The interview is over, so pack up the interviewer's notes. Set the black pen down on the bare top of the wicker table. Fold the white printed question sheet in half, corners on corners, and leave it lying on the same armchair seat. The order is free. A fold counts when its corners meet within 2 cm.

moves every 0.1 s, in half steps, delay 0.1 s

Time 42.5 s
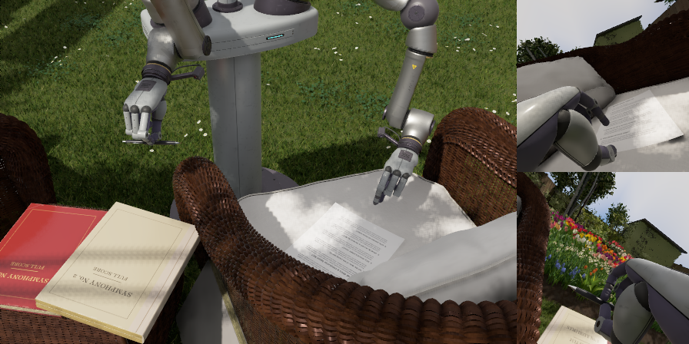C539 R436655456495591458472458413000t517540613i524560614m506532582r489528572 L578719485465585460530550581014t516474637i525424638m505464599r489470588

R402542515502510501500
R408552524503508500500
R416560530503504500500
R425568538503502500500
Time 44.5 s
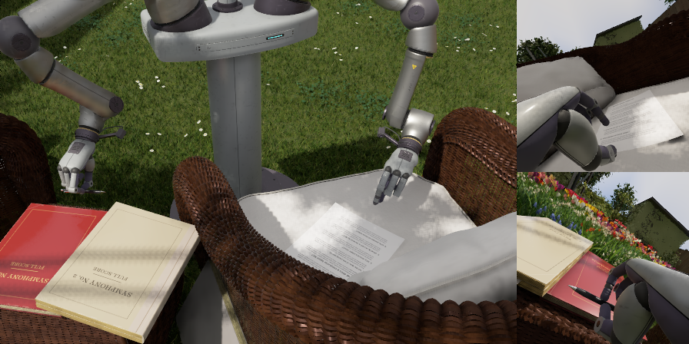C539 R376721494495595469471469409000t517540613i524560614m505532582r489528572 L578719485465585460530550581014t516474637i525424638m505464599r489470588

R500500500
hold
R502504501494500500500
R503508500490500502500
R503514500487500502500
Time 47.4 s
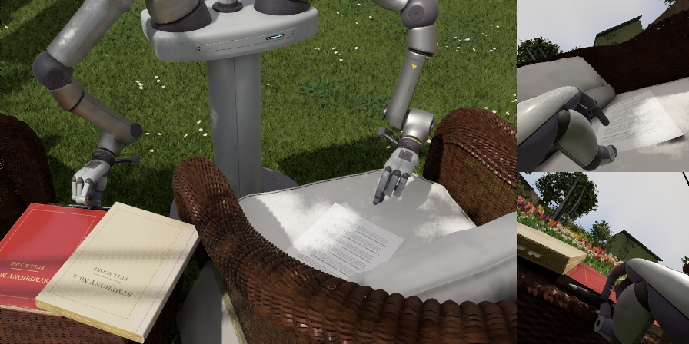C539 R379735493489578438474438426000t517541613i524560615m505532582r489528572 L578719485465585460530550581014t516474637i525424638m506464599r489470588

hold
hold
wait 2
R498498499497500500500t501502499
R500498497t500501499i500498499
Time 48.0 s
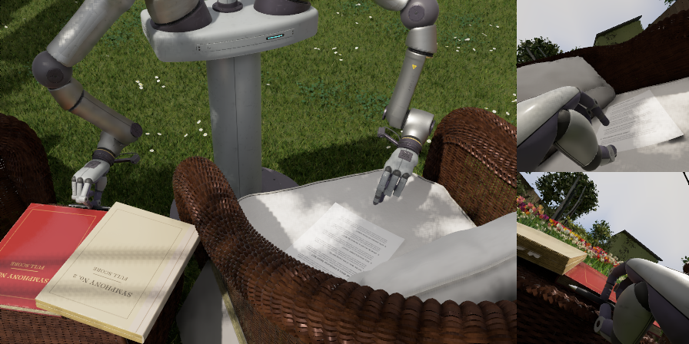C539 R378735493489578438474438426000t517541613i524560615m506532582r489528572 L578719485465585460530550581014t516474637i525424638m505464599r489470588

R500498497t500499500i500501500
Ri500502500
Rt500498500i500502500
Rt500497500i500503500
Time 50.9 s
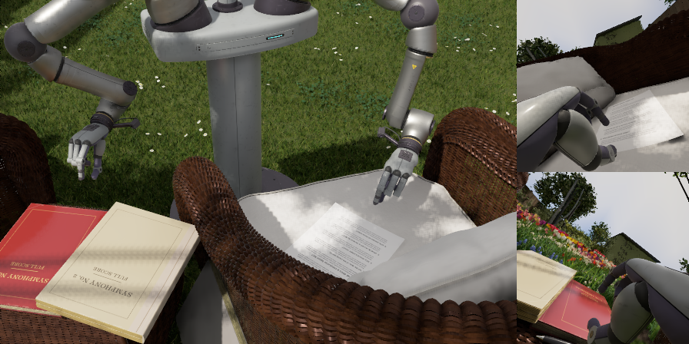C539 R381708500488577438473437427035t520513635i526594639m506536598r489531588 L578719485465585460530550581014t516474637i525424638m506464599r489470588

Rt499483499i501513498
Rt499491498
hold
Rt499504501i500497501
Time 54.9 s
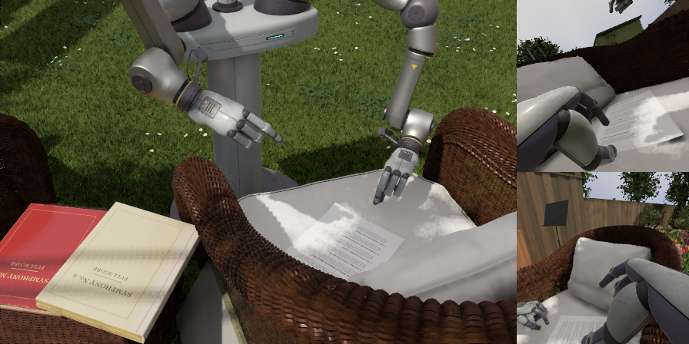C539 R501647454561574527558482421051t517501637i527601639m505536599r489530588 L578719485465585460530550581014t516474637i525424638m505464599r489470588

R590556504507498501500
R578566507505500504500
R572578512503502505500
R565584514503502508500
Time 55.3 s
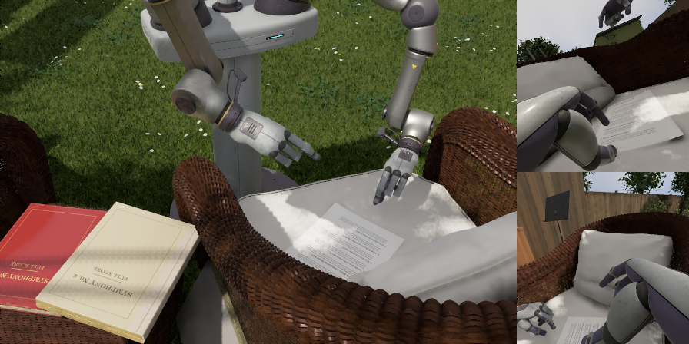C539 R520660456560574532559486421051t517501637i527601639m506536599r489530588 L578719485465585460530550581014t516474637i525424638m505464599r489470588

R558586516504502511500
R555588519502502510500
R555590519502504510500
R557590517504504511500
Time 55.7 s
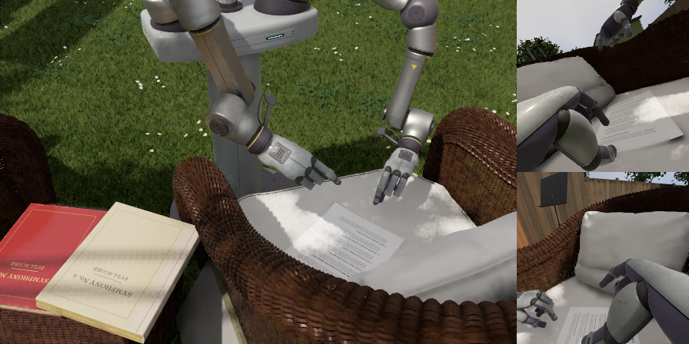C539 R532679460555577534559493420051t517501637i527601639m506536599r489530588 L578719485465585460530550581014t516474637i525424638m506464599r489470588

R555586516504502511500 L498508499499500502500
R555588519504502511500 L494516498496498505500
R555590519502504510500 L490528496492498506500
R555590519503504508500 L490536494489498509500
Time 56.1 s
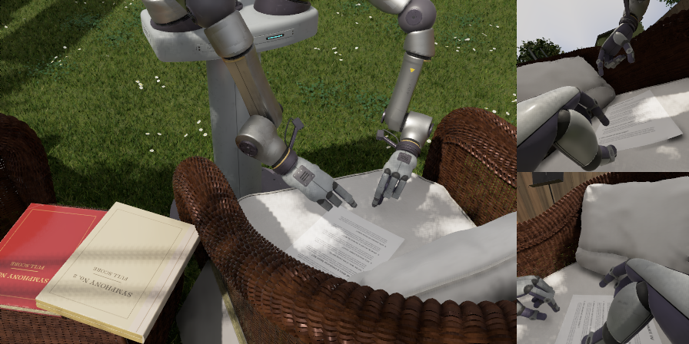C539 R544699464549580536558501419051t517501637i527601639m505536599r489530588 L577721484464583458528553580014t516474637i525424638m505464599r489470588

R551590515503504508500 L490532496491498508500
R545592512501502508500 L494520498493498505500
R531588511500502506500 L498510499
R516580506500502503500
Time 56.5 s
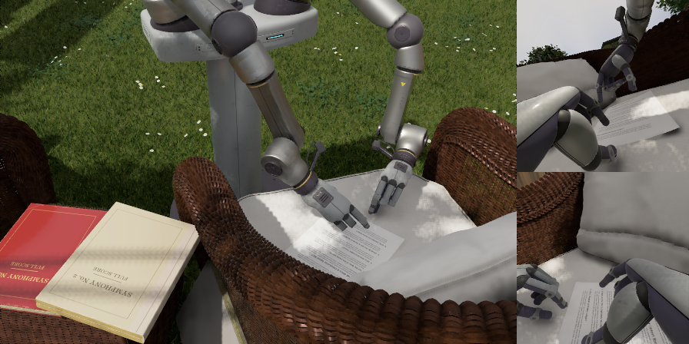C539 R555719467544582537557506418051t517501637i527601639m505536599r489530588 L576726483460579453525558577014t516474637i525424638m505464599r489470588

R506558500
R500534497 L500500500
R500516497
hold
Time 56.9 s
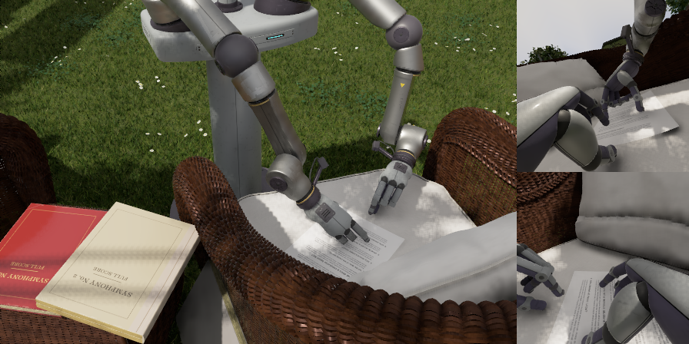C539 R556730468544582537556507418051t517501637i527601639m506536599r489530588 L576727483461579453525559577014t516474637i525424638m505464599r489470588

hold
hold
R500502500
R500508500
R500512500
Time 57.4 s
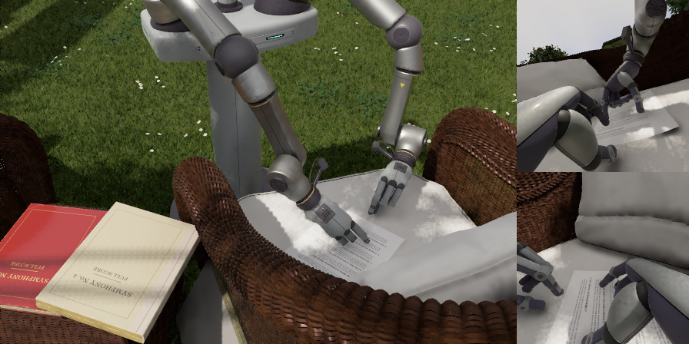C539 R556730468544582536556506417051t517501637i527601639m505536599r489530588 L576727483461579453525558577014t516474637i525424638m505464599r489470588

R500512497
R500510497
R500512500
R500510500
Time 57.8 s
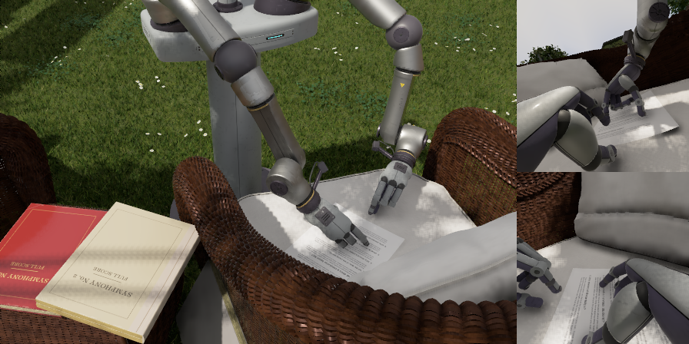C539 R556733468544582537556507418051t517501637i527601639m506536599r489530588 L576727483461579453525558577014t516474637i525424638m505464599r489470588

R500512500
R500512500
R500500500
hold
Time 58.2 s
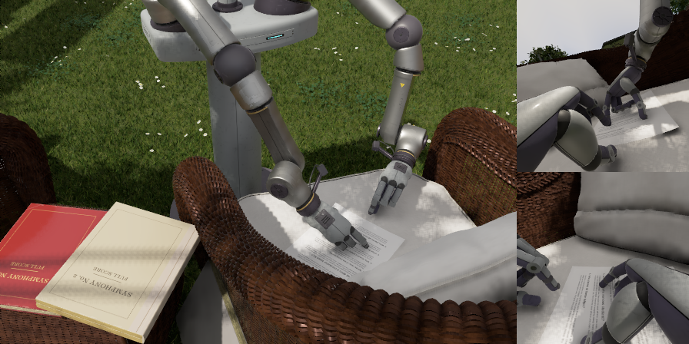C539 R556735467544582537556506418052t518500637i527600639m505536599r489530588 L576727483461579453525559577014t516474637i525424638m505464599r489470588

R500500503t498501500
Rt499500500
Rt499500500
hold
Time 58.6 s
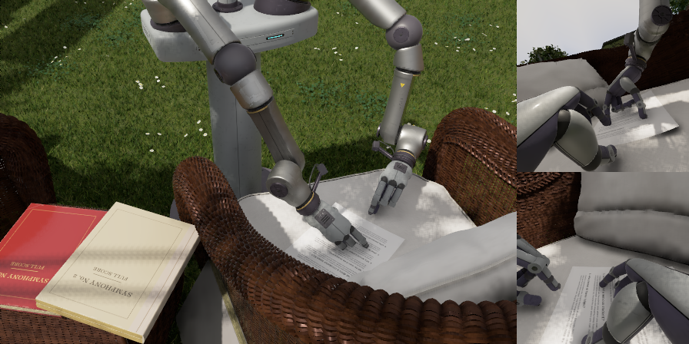C539 R556734468544582537556507417050t517502637i527601639m506536599r489530588 L576727483461579453525558577014t516474637i525424638m506464599r489470588

Rt500501500
Rt500504500i500497500
hold
Rt500504500i500497500
Rt500505500i500497500
Ri500497500
Rt500505500i500497500
Rt499504500i499497500
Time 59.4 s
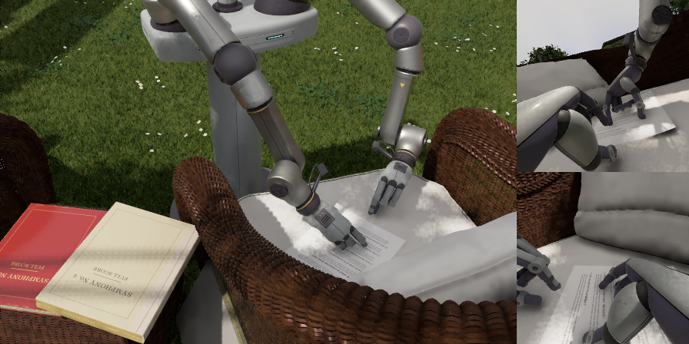C539 R556734468544582537556507417045t517505637i527596639m505536599r489530588 L576727483461579453525558577014t516474637i525424638m505464599r489470588

Ri500498500m500500499r500500499
Rt500506500i500496500m500498496r500499496
Rm500498495r500498495
Rt500506500i500497500m500498495r500499495
Rt499506500i500497500m500498495r500499495
Rm500499495
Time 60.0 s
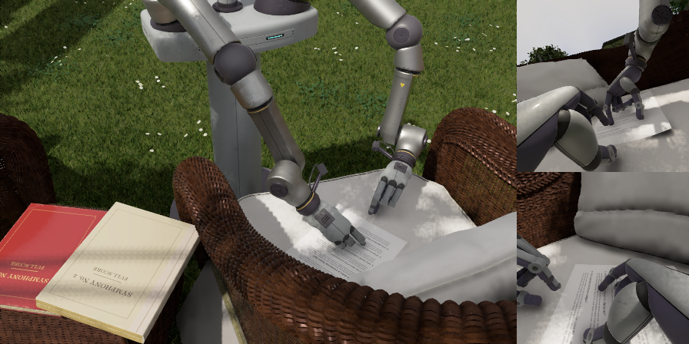C539 R556734468544582537556507417038t518509637i526592639m505534595r489529584 L576727483461579453525558577014t516474637i525424638m505464599r489470588

Rt499504500r500500497
Rm500501500r500501500
Rm500501502r500501502
Rm500501503
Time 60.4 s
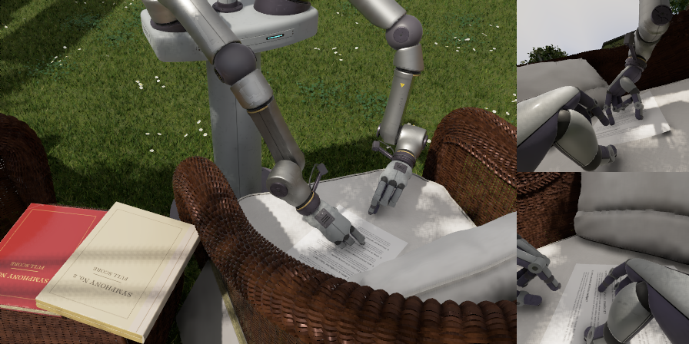C539 R556734468544582537556507417034t518511637i526589639m506533589r489529580 L576727483461579453525558577014t516474637i525424638m506464599r489470588

Rm500501503r500500503
Rm500501503r500500503
Rm500501503
Rt499502500r500501502
Rm500500502
Ri500501500m500500501
Rt499499500i500503500m500500501r500500501
Rt499494500i501508500m500501502r500500502
Rt499490500i501511500m500501503r500500503
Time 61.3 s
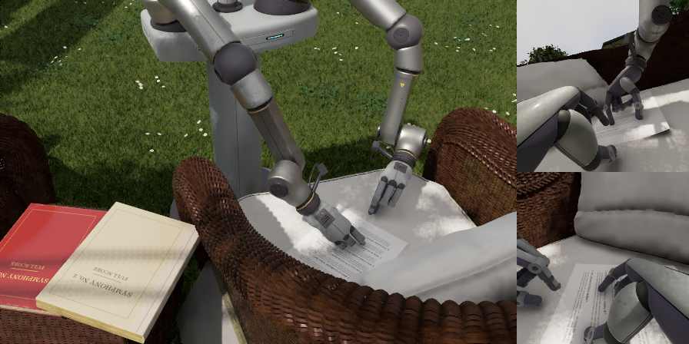C539 R556734468544582537556507417035t518511637i526590639m506535596r489530585 L576727483461579453525558577014t516474637i525424638m505464599r489470588

Rt499490500
Rt499491500
hold
Rt498496499
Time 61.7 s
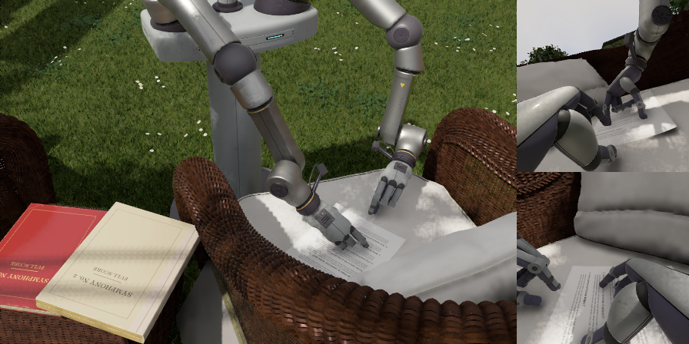C539 R556734468544582537556507417053t517499637i527601639m505536599r489530588 L576727483461579453525558577014t516474637i525424638m506464599r489470588

Ri500501500
Rt500504500i500496500m500499498r500500498
Rt500505501m500498495r500499495
Rt500506501i500496500m500498495
R501502498502500501500t500503500i500499500m500498495r500499495
Rt499501500i500502500m500500498r500500498
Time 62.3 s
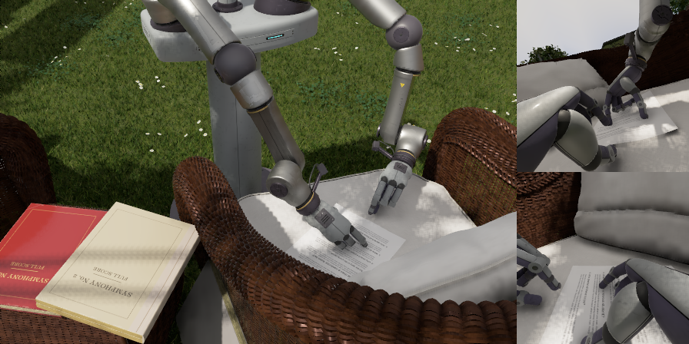C539 R556734468544582537556507417050t517500637i527598639m505535595r489530585 L576727483461579453525558577014t516474637i525424638m505464599r489470588

R500502500502500501500t499501500i500502500m500501501r500500501
R500500500t499501500i500501500m500501503r500501503
Rm500501503r500501503
Rt500501500m500501502r500501502
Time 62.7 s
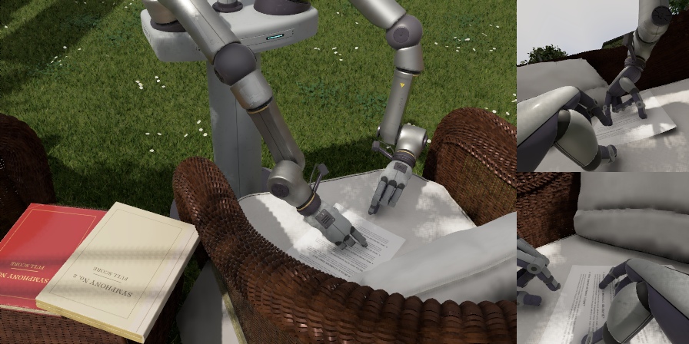C539 R556734468543582538556508418048t517502637i527597639m506535594r489530584 L576727483461579453525558577014t516474637i525424638m506464599r489470588

hold
Rr500500501
Rm500500501
hold
R500502500
hold
R500504500
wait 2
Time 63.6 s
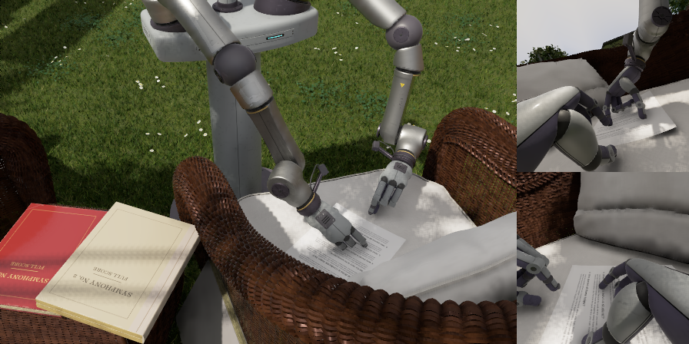C539 R556734468544582538556508418048t517502637i527597639m506535597r489530586 L576727483461579453525558577014t516474637i525424638m506464599r489470588

Rt500502500i500501500
Rt500506500i500496500m500499498r500499498
Rt500508501i500495500m500498495r500499495
Ri500494500m500498495r500499495
Rt500507500i500494500m500498495r500499495
Rm500498495r500499495
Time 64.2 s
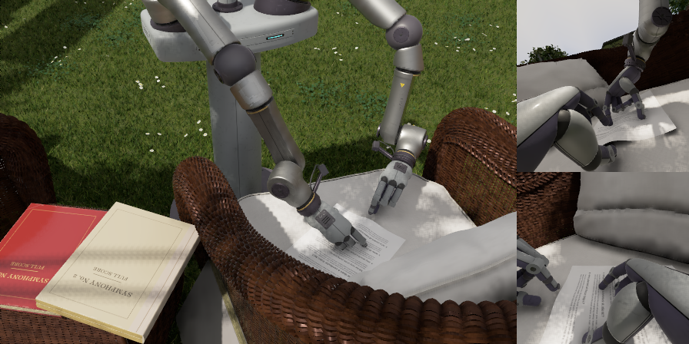C539 R556734467544582538556508418044t517504637i526595639m506534593r489529582 L576727483461579453525559577014t516474637i525424638m506464599r489470588

Rm500498495r500499495
Rt499506500i500494500m500499495r500499495
Rt499506500i500493500m500500496r500500496
Rm500500497r500500497
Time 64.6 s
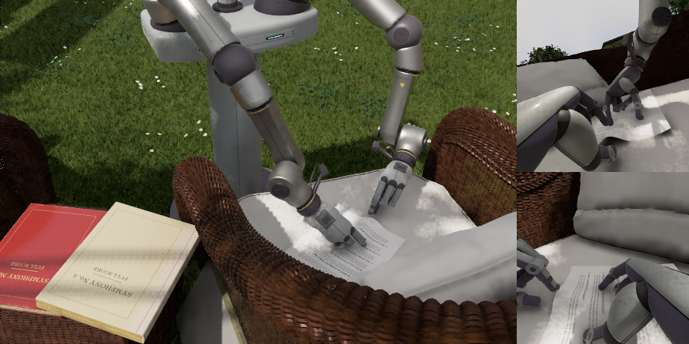C539 R556734467544582538556508418037t518509637i526593639m505531586r489528576 L576727483461579453525558577014t516474637i525424638m505464599r489470588

Rt499506500i500494500m500500497r500501498
Rt499505500i500496500m500501499
Rt499504500m500501501r500500502
Rt499503500i500498500m500501504r500500504
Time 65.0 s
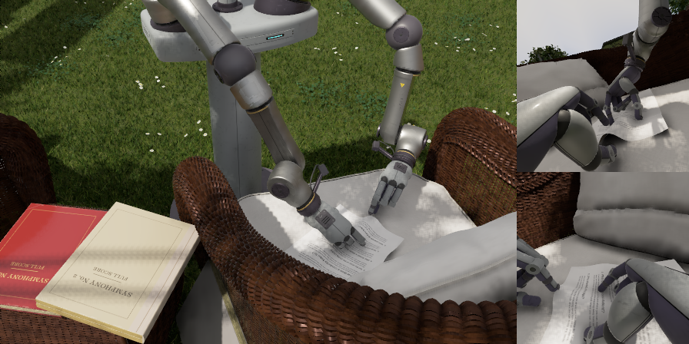C539 R556734467544582538556508417033t518511637i526589639m505532583r489529572 L576727483461579453525558577014t516474637i525424638m506464599r489470588

Rt499502500m500501505r500500506
Ri500499500m500501506r500501506
Rt499501500m500501506r500501505
Rm500501505r500501504
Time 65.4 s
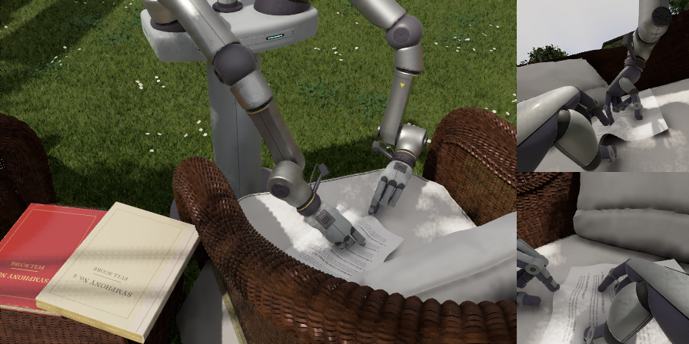C539 R556734467544582538556508417034t518511637i526589639m506533588r489529579 L576727483461579453525559577014t516474637i525424638m505464599r489470588

Rm500501504r500500504 L501504496
Rm500501503r500500503 L499506492
Ri500500499r500500503 L499506492
Rm500501502r500501502 L501506490
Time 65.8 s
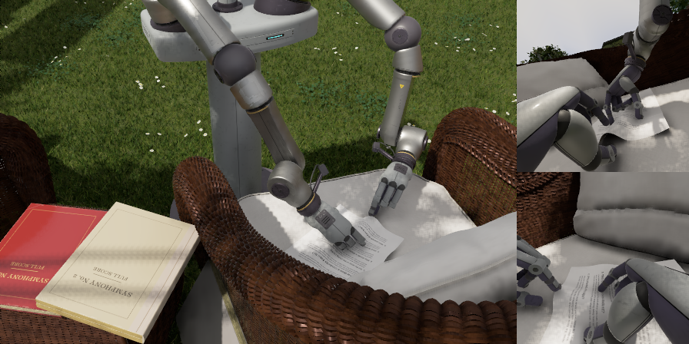C539 R556734467544582538556508417035t518510637i526590639m506534594r489529584 L576727482460579453525558577014t516474637i525424638m506464599r489470588

L501506490
L501508493
L501510498
R500500500r500500501 L499498502
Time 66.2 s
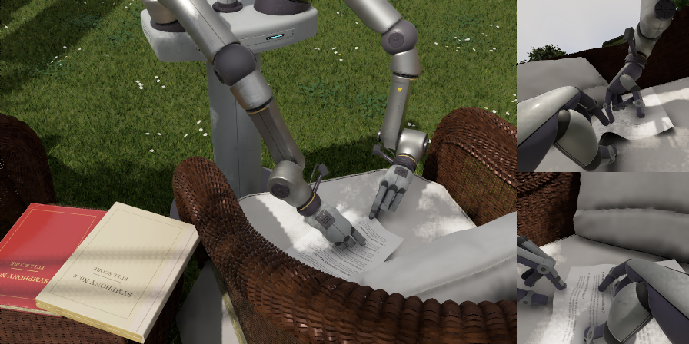C539 R556734467543582538556508418036t518511637i526590638m506535596r489530586 L576729481460579453525558577014t517474637i525424638m505464599r489470588

Rm500500501
hold
hold
hold
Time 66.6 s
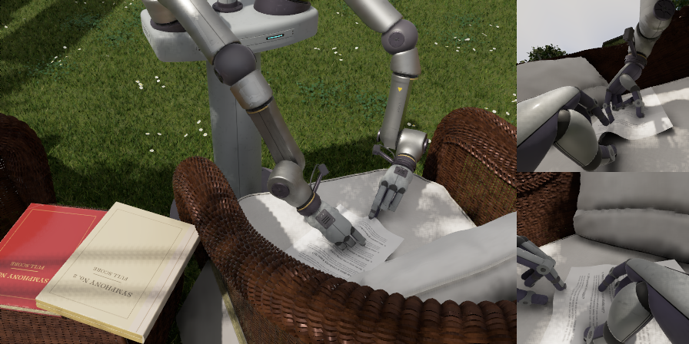C539 R556734467543582538556508418036t518511637i526590638m505535597r489530586 L576728481461579453525558577014t517474637i525424638m505464599r489470588

hold
L498498493
L493498486
L489498482
L489500482
L490500484
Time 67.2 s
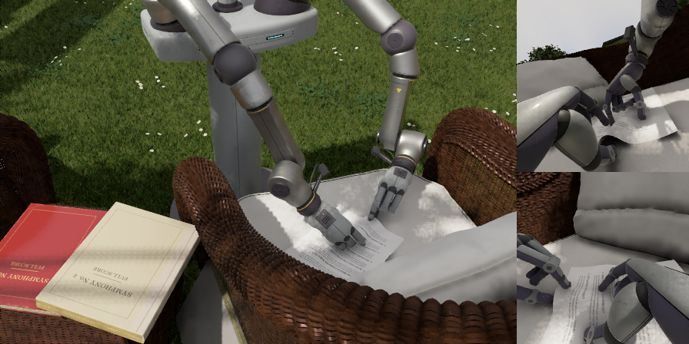C539 R556734467543582538556508418036t518511637i526590638m506535597r489530586 L574728478460579453525559577014t517474637i525424638m505464599r489470588

L491500486
L495500490
hold
hold
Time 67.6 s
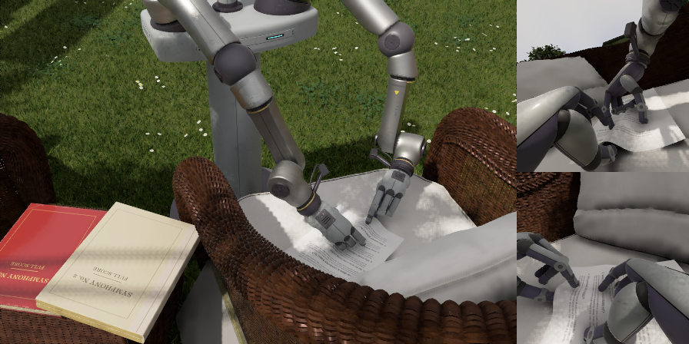C539 R556734467543582538556508418036t518511637i526590638m505535597r489530586 L573728475460579453525558577014t517474637i525424638m505464599r489470588

hold
Lt500496500i500504500
hold
Lt500496500i500504500
Lt500496500i500504500
Li500504500
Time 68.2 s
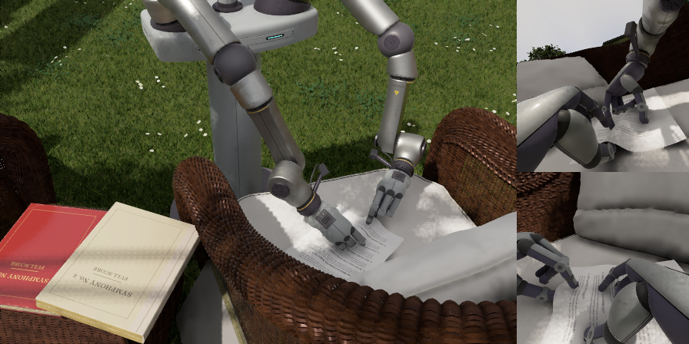C539 R556734467543582538556508418036t518511637i526590638m506535597r489530586 L573728475461579453525558577008t517470637i524428638m505464599r489470588

Lt500497500i500504500
Lt500497500i500504500
Lt500497500i500504500
Lt499497500i499504500
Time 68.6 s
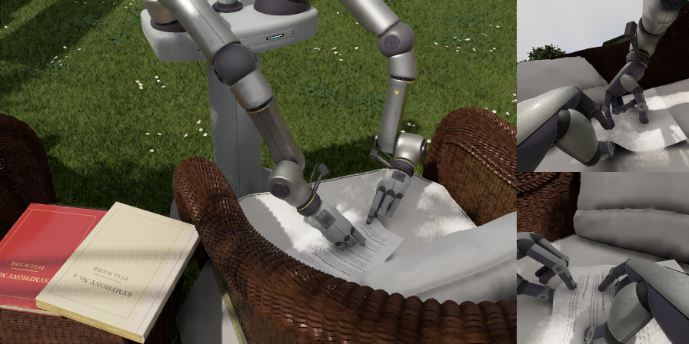C539 R556734467543582538556508418036t518511637i526590638m506535597r489530586 L573728475461579453525559577002t517467637i524433638m505464599r489470588

Lt499496500i499504500
Li500505500
Lt500496500i500505500
Lt500495500i500505500
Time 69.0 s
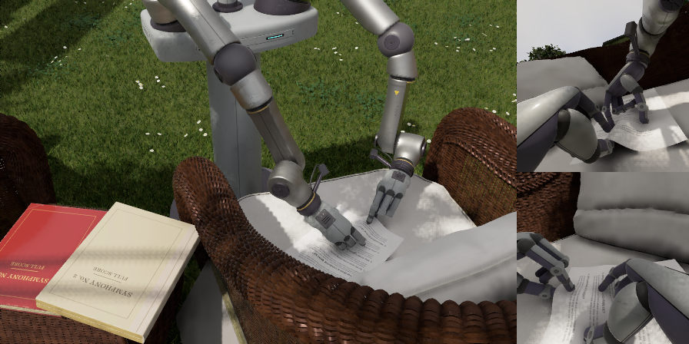C539 R556734467543582538556508418036t518511637i526590638m505535597r489530586 L573728475461579453525559577000t517463637i523438638m505463599r489470588

Lt500495500i500505500
Lt500494500i500505500
Lt500493500i500505499
Lt499492499i499504498
